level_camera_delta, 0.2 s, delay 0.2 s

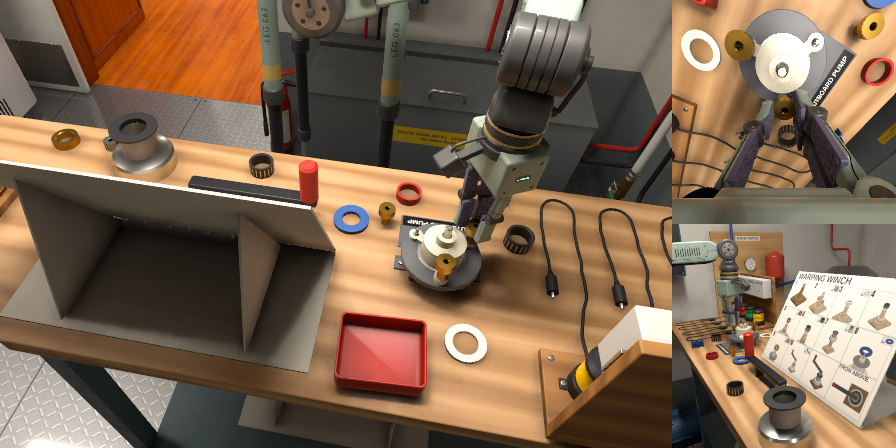R 200 495 421, 0 100 0, -28 0 96, 22. Base. Camera 587, 1 77 64, 100 -2 0

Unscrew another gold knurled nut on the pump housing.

R499500500500437501510 B500500500
